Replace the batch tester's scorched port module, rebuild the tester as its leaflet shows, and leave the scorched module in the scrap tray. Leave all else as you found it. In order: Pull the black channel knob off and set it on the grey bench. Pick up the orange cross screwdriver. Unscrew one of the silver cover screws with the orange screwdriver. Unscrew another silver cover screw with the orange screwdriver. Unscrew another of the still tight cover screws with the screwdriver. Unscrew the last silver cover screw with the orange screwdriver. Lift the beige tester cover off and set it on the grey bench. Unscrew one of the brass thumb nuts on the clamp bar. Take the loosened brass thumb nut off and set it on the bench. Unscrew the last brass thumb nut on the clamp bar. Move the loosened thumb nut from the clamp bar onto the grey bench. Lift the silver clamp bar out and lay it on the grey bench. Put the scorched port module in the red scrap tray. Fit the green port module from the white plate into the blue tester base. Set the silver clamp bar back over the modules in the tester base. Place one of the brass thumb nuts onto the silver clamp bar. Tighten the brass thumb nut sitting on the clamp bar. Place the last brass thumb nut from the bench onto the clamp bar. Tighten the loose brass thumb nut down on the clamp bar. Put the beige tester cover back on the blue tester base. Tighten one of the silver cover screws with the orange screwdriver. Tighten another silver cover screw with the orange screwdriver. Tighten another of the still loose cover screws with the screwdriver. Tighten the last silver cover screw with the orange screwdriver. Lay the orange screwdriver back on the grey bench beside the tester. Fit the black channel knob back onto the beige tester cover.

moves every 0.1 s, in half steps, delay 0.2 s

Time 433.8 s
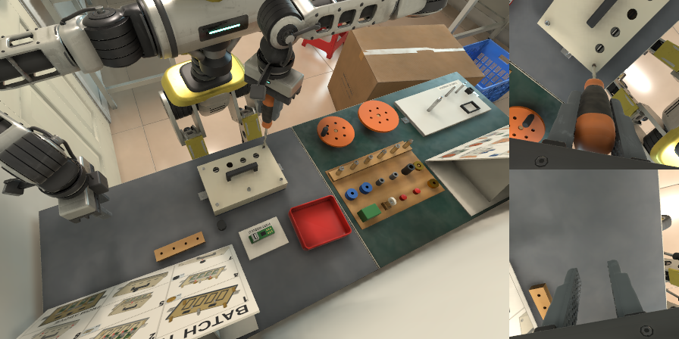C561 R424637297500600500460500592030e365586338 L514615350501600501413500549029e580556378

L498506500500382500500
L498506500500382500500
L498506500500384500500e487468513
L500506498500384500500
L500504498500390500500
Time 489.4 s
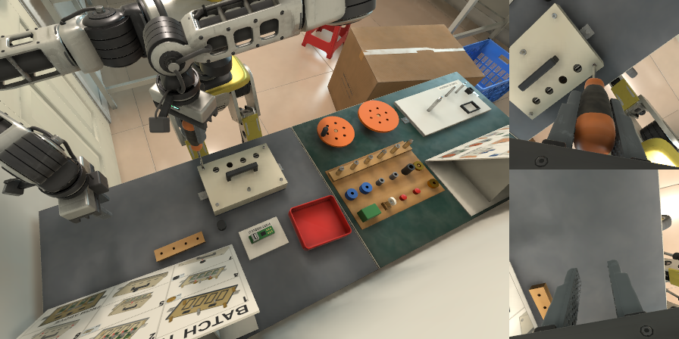C561 R424637297500600500460500592030e365585338 L473614332500600501407500537029e539551358

L498506498500384500500
L498506498498392500500e483470519
L500506498498432500500
L500506500498474500500
hold
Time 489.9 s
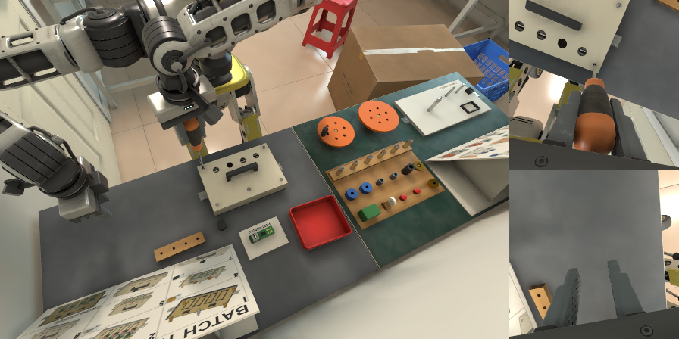C561 R424637297500600500460500592030e365586338 L472614332499600501419500441029e536542363

L500506498
L500504498
L500494498
L502484498500504500500
L505484488500532500500
L509494479500564500500e509518487
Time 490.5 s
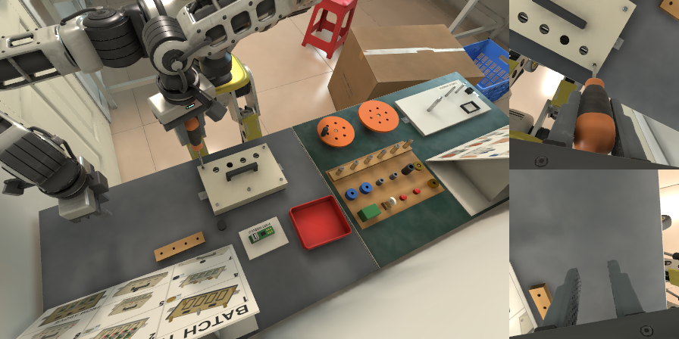C561 R424637297500600500460500592030e365586338 L472614332499600501422500437029e535541363

L512498473500586500500e511526483
L514498471500596500500e513532483
L516498469500600500500e511536483
L516498467500602500500e509534483
L516498467498602500500e507530484
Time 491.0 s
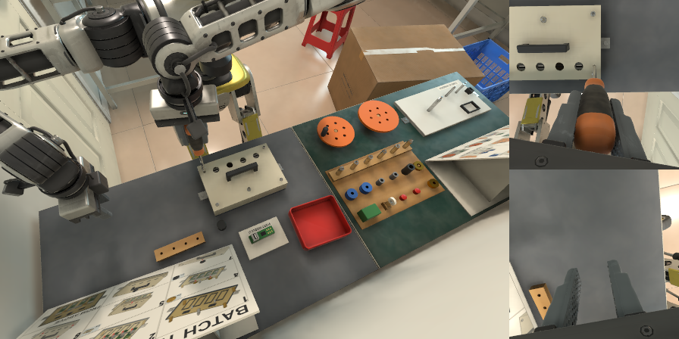C561 R424637297500600500460500592030e365586338 L475611326500600501400500492029e538547360

L514500469498602500500e505528486
L514500469500602500500e501528488
L514498469500602500500e499524490
L514498469500602500500e499522492
L516498469498602500500e499522490
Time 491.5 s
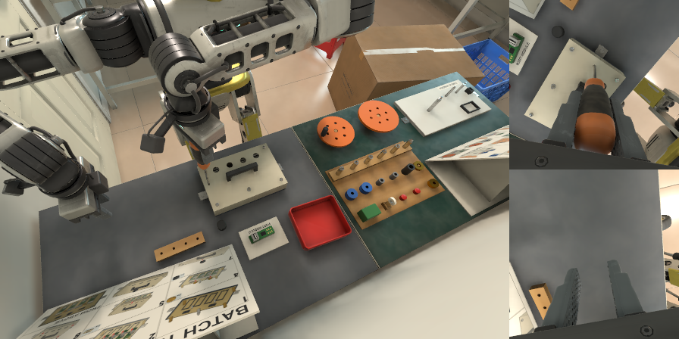C561 R424637297500600500460500592030e365586338 L479611317500600501436500577029e540555356

L516498467498602500500e499520492
L516498469500600500500e496518494
L512500473500592500500e492516493
L510498477498578500500e494510496
L507498486498548500500
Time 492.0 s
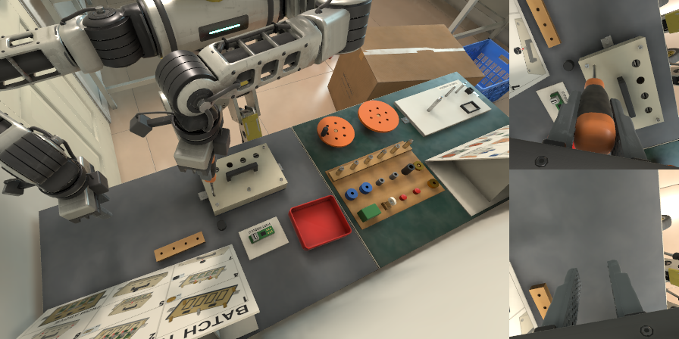C561 R424637297500600500460500592030e365586338 L484610309500600500526500597029e539561354

L502500494
hold
L500500500
L500500500500508500500
L498502500500544500500
